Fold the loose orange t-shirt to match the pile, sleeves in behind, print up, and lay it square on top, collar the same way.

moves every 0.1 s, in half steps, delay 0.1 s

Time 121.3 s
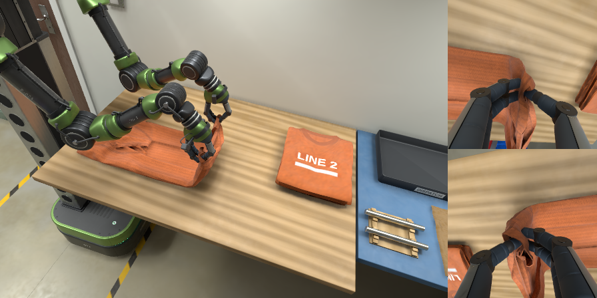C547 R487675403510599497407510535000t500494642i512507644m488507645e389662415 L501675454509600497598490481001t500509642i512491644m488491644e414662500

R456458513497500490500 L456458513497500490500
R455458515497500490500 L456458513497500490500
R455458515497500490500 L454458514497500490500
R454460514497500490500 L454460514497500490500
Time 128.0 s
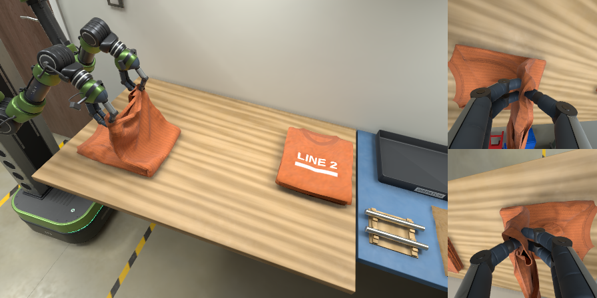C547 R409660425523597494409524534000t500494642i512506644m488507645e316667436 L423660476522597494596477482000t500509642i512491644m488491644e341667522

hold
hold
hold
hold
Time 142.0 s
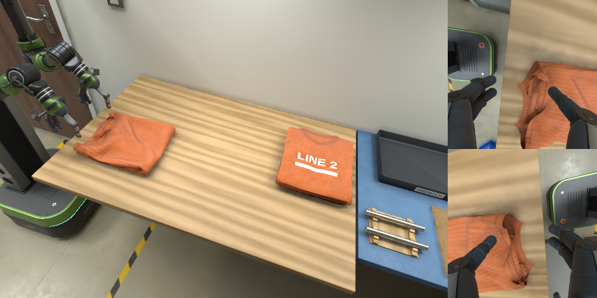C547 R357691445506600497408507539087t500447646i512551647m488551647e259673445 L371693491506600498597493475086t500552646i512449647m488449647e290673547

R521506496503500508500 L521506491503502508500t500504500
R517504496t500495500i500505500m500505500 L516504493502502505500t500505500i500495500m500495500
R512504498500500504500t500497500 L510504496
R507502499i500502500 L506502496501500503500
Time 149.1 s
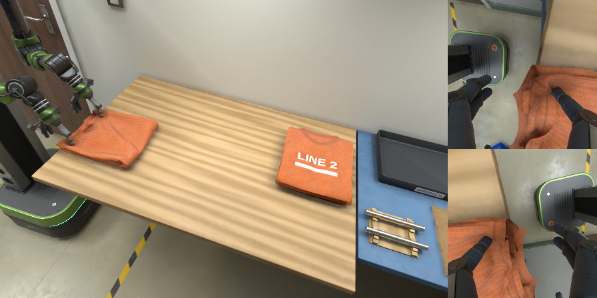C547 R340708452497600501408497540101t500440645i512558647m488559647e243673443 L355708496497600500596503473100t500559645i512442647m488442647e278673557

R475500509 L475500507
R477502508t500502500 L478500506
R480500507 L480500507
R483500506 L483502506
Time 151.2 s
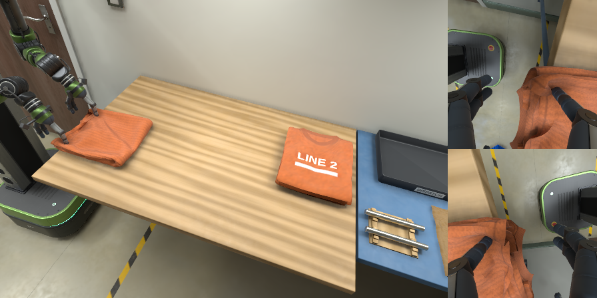C547 R334710454507600498408507540100t500441646i512558647m488559647e232670438 L349710498507600498596493473099t500558645i512442647m488442647e271671566

R497516501491500473500 L498516499489500474500t500501500
R497516501491500475500 L498516499491500475500
R497516501491500475500t500499500 L498516499491500475500
R499516502491500475500 L500516500491502475500t500501500
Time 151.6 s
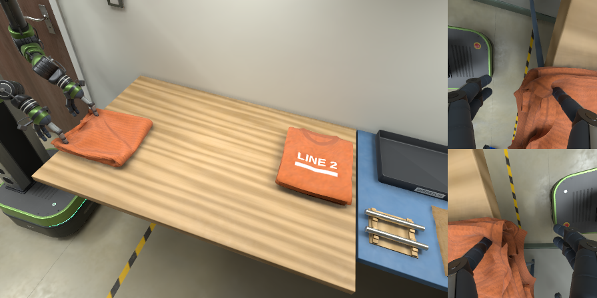C547 R334712454521597492411522539100t500441646i512558647m488559647e226668434 L349712498521597493594478474099t500558645i512442647m488442647e267668574

R500516500491500473500 L501516498491502475500
R502516501491500473500 L501516498491502475500
R503516499491500473500 L501516498491500475500
R503514499491498475500t500501500 L503514497491500475500
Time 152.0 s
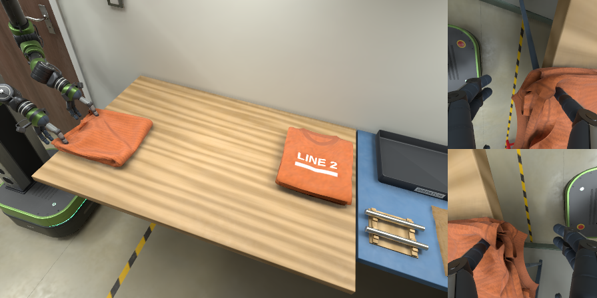C547 R334714454535593487415537538101t500440646i512558647m488559647e222666429 L349714498535593488590464475100t500559645i512442647m488442647e265666580

R503516499491500475500m500499500 L503516497490500472500t500500501
R503516499491500475500m500499500 L505516498490500472500t500499501i500499500m500499500
R505516498491500473500t500504500i500497500m500497500 L505516498490500472500t500495501i500502500m500502500
R507514499490500470500t500503500m500497500 L508516497490500472500t500497500
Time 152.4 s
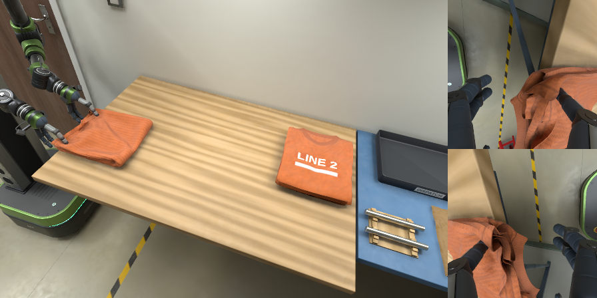C547 R334716453548586483422551535100t500441645i512558647m488558647e221665425 L350717498548586484583449478101t500560646i512442647m488442647e266665584

R508514497490500470500t500505501i500497501m500497501 L508514497490502470500t500496500
R510512497490500470500t500511501i500492501m500492501 L510514496488502470500t500488501i500509501m500508501
R510510497490500472500t500502500i500499500m500499500 L510512496488502470500t500498500i500499500m500499500
R510510497490500472500t500508500i500495500m500495500 L510510496490500472500t500492500i500505500m500505500
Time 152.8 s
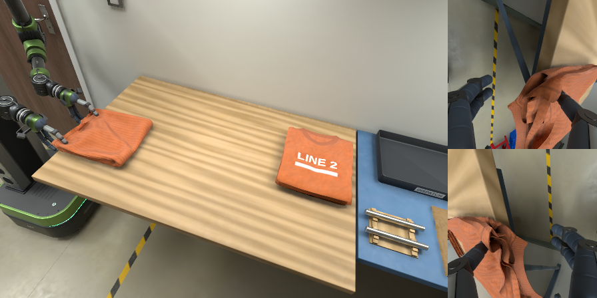C547 R336718453561576478431565532092t500445646i512554647m488554647e222665422 L352718497561576479574435481094t500556646i512445647m488445647e268664587

R510508497491500475500t500499500i500499499m500499499 L509508495491500475500t500501500i500501499m500501499
R510506497492500477500t500505500i500497500m500497500 L509506495492500477500i500503499m500503499
R510502497494500483500t500514500i500491500m500491500 L509502495492500482500i500504499m500504499
R507500499495500485500t500505500i500496500m500496500 L509500495495502485500t500493500i500503500m500503500
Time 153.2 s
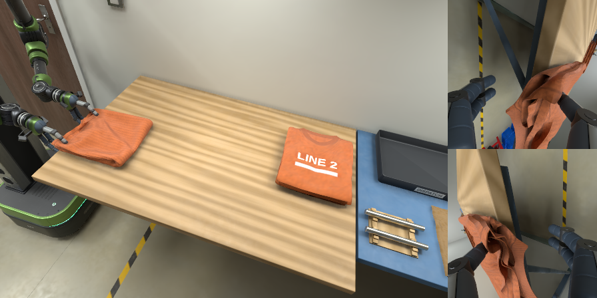C547 R338719452572565474442576528086t500447646i512550647m488551647e225666421 L353720497572565475563424485090t500556646i512449647m488449647e270665586

R505500498496500490500i500499500m500499500 L506498496496502490500t500484500i500508501m500508501
R503500497497500492500t500508500i500495500m500495500 L505498498497500492500t500494500i500505500m500506500
R503498497498500495500t500503500i500498500m500498500 L504498500498500495500t500496500m500504500
R503496497500500496500t500509499i500493499m500493499 L503498499498500495500t500494500i500504500m500504500
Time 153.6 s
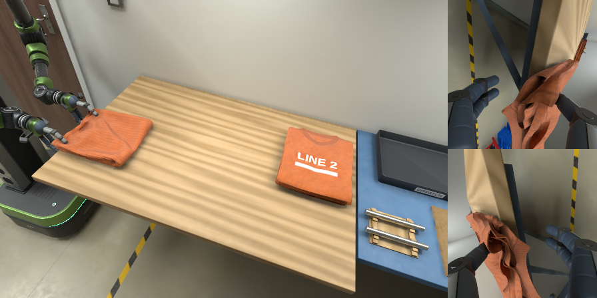C547 R339719452576559473447581526076t500452646i512545647m488546647e226666422 L355719496576559473557419487076t500549646i512455647m488455647e270665585

R503496497500500496500t500501500i500499500m500499500 L504496500t500485499i500509499m500509499
R503496497t500509500i500494500m500494500 L503494499500500496500t500495500i500505500m500505500
R503496499497500497500t500504500i500498500m500497500 L503496499499500497500i500501500m500501500
R503494499497500497500t500505500i500496500m500496500 L503496499499500497500t500492500i500505500m500505500
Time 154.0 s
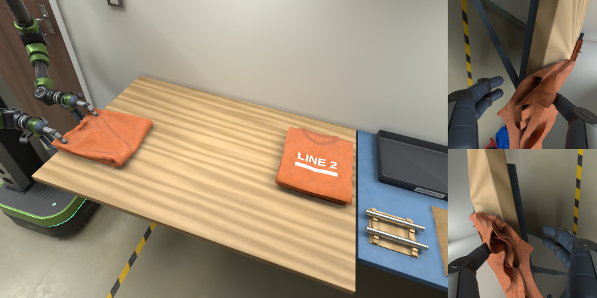C547 R339718452578557473449582526067t500456645i512541647m488541647e226666422 L355718496578556473555418487064t500543645i512462646m488462646e270665585

R503494499t500513498i500490499m500490499 L504494500499500497500t500497500i500502500m500502500
R503494499499500497500t500505500i500495500m500495500 L504494500499500497500t500495500i500505500m500504500
R503494499t500501500i500499500m500499500 L503494499499500497500t500495500
R503494499501500498500t500505500i500497500m500497500 L503494499t500495500i500505500m500505500
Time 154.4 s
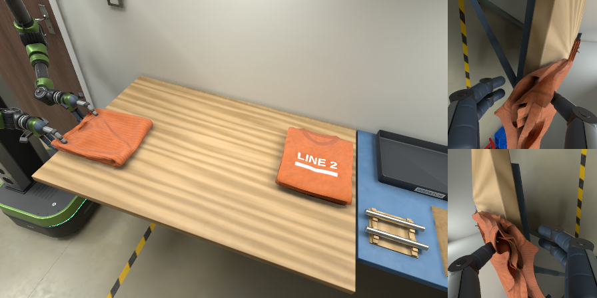C547 R340717451579555472451583525052t500464645i512533646m488533646e226666423 L356718496579555472554417488059t500541646i512464646m488464646e270665585

R503494499501500498500t500503500i500498500m500498500 L503494499499500497500t500495500m500504500
R503492499t500505500i500495500m500495500 L502494501t500495500i500505500m500505500
R503494499499500497500t500505500i500497500m500497500 L502494501t500495500i500503500
R501492498i500496500m500496500 L502492501t500495500i500504500m500505500
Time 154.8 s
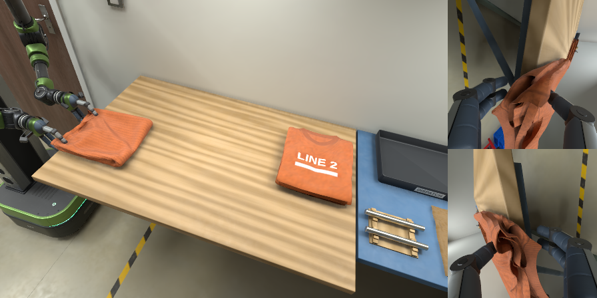C547 R340716451579554472451584525048t500465645i512531646m488531646e225666423 L357717496579554472553416488050t500536646i512469646m488469647e270665584

R501492498500500500500t500505500i500497500m500497500 L502492501t500494500
R501492498t500505500i500496500m500496500 L502492501t500494500i500504500m500504500
R501492498501500503500t500505500 L500492500501500503500t500494499m500503500
R501492498501500503500t500502500 L500492500502500505500t500494499i500504500m500504500
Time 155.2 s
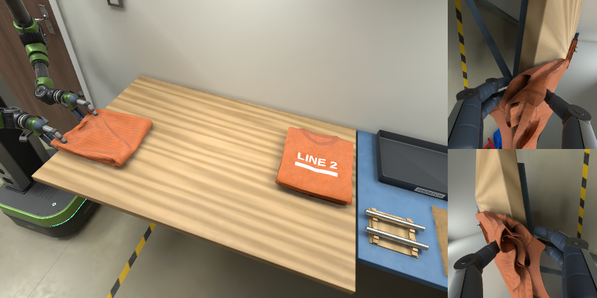C547 R341715451579554472452584525039t500471645i512527646m488527646e225666423 L357715496580554472553416488041t500531646i512473646m488474647e270665585

R500490500502500505500t500510497i500492498m500492498 L500490500502500505500t500494500
R500490500501500507500t500505500i500495500m500495500 L500490500501500507500t500495500i500504500m500504500
R500490500503500508500 L502490501501500507500t500495500
R501490498503500508500t500502500i500499500m500499500 L502490501503500508500t500493498i500505499m500505499
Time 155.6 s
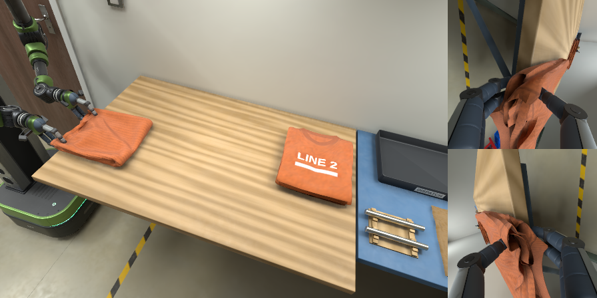C547 R341714451578556472450583525026t500477644i512521646m488521646e224666423 L357714496578556472555417487031t500526646i512477646m488477647e269665585

R501490498503500508500t500512496i500491497m500491497 L503490499503500508500t500484494i500512496m500512496
R503490499501500507500t500520492i500484495m500484495 L501490498t500477490i500518494m500518494
R503490499501500507500t500520492i500484495m500484495 L501490498501500507500t500480492i500515495m500516495
R503490499502500505500t500514494i500488496m500488496 L502490501502500505500i500511496m500512496
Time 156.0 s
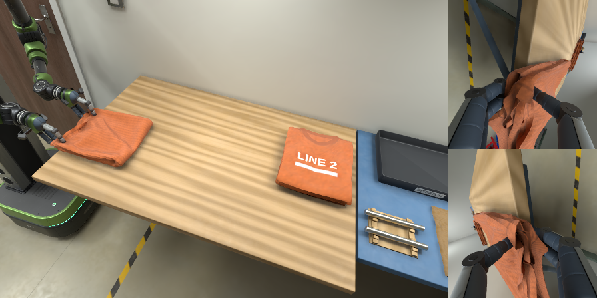C547 R341713450575560473446580527009t500487642i512513644m488513644e223665423 L358713496576560473558420486007t500513641i512488643m488488644e268665585

R503490499502500505500t500513495i500489497m500490497 L502490501501500507500t500487495
R503490499502500505500 L502490501502500505500t500486494i500510497m500511496
R503490499502500505500i500489496m500490496 L503490499502500505500
R503490499502500505500t500514494i500489496m500489496 L503490499502500505500
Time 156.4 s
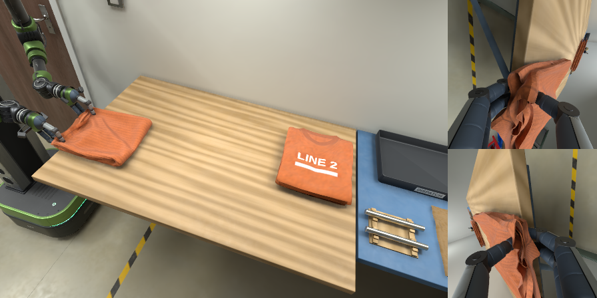C547 R342711450574562474444578528003t500490642i512510644m488509643e222665423 L358711496574563474561422486004t500511642i512490643m488490644e267664585

R503490499502500505500t500515493i500489495 L503488499502500505500t500485493i500511496m500512495
R503488499501500507500i500488495 L503488499501500507500
R503490499501500507500m500488495 L503490499501500507500
R503490499502500505500 L504490500502500505500
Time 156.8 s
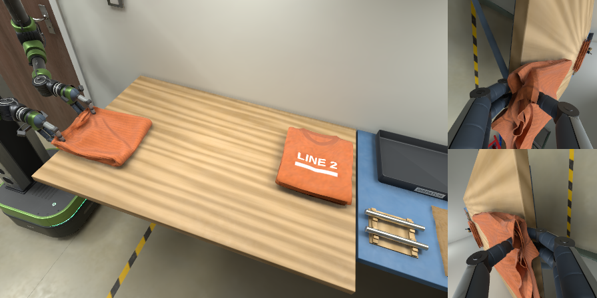C547 R342710450571565475441576528002t500490642i512509644m488509644e222665424 L358710495571565475564424485003t500511642i512491644m488491644e266664585

R503492499 L503492499
hold
hold
hold
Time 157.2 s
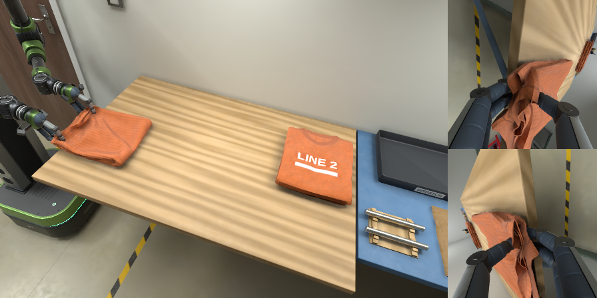C547 R343708450570567475439574529002t500490642i512509644m488509644e221665425 L359708495570567475565426484003t500511642i512491644m488491644e266665584

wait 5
R498496499499500502500 L499498502
R498494499 L499494502499498502500
R500488500500500504500 L500488500500498504500
R500480500502500505500 L500480500502500505500
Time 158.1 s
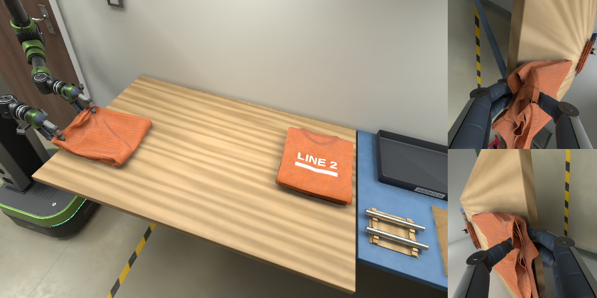C547 R342708450569568475439574529002t500490642i512509644m488509644e221665425 L359708495570567476566426484003t500511642i512491644m488491644e266664584

R502472501503500508500t500515493 L501472498503500508500
R502466501504500510500 L502464501503500510500
R503460499504500510500 L503460499504500510500
R503456499504500512500 L504456500504500512500
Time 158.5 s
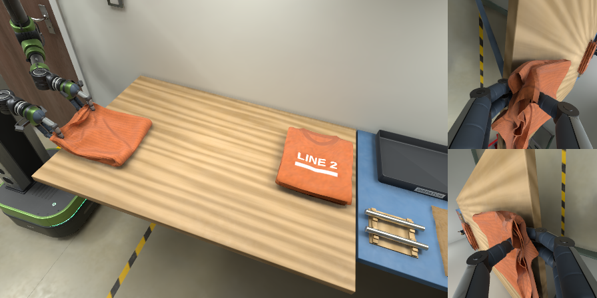C547 R343704450566571476435570530002t500490642i512509644m488509644e221665425 L359704495566571477569430483003t500511642i512491644m488491644e265664584

R503456497504498512500 L504454500504500512500
R505454498506498513500 L505454498504500512500
R505454498506500513500 L505454498506500513500
R505452498506500513500 L505454498506500513500
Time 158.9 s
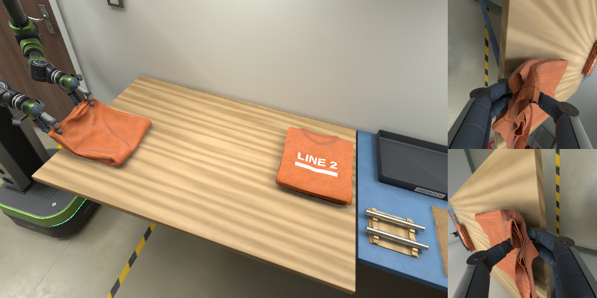C547 R343697449561576479431565532002t500490642i512509644m488509644e220665427 L360697495561576479574435482003t500511642i512491644m488490644e265665582

R505454498505500515500m500488495 L505452498505502515500
R507452499505500515500 L505452498505502515500
R507452499505500515500 L507450499505500515500
R508450497507500516500 L508450497507500516500
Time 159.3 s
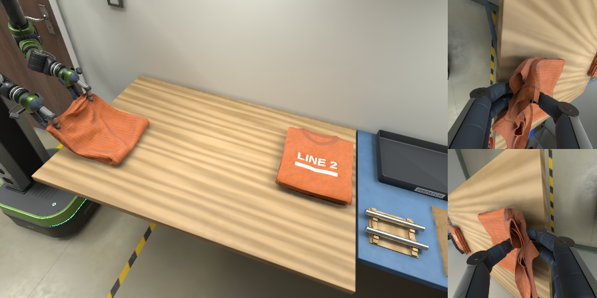C547 R344689449555581481426558534002t500490642i512509644m488509644e223667430 L361689495555581480579442480003t500511642i512491644m488490644e265666579

R508450497506500517500t500515493 L508450497506500517500
R508448497506500517500 L508448497506500517500
R510448497506500517500 L510448497506500517500
R510448496506500517500m500487495 L510446497506500517500
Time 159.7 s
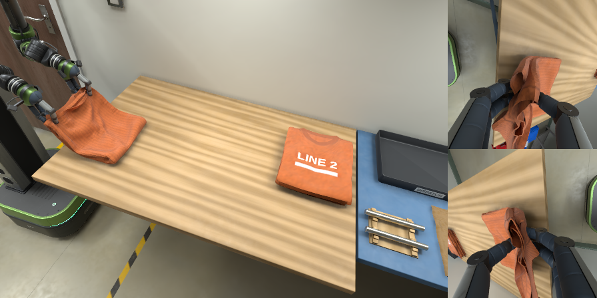C547 R346682449547587483421549536002t500491642i512509644m488510644e228669435 L362682494547587483584450478003t500510642i512491644m488490644e268669572

R512446496506500517500i500487495 L512446496508500518500
R515446495507498520500 L515446495507500520500
R515444495507498520500 L515444495507500520500t500485493
R516444493507500520500t500516492 L517444494507500520500
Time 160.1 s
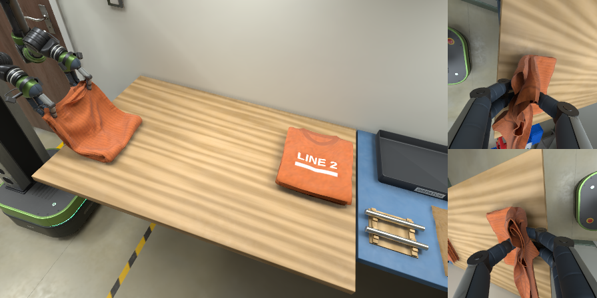C547 R348673448538592487416540537002t500490642i512509645m488509645e238672440 L364673494538592487589460477003t500510642i512491644m488490644e275672562

R517442494507500520500 L517442494509500521500m500513495
R517440494508500523500m500486494 L519440495509500521500i500512495
R518440492508500523500 L519440495508500523500
R520440493508500523500 L519440495508500523500
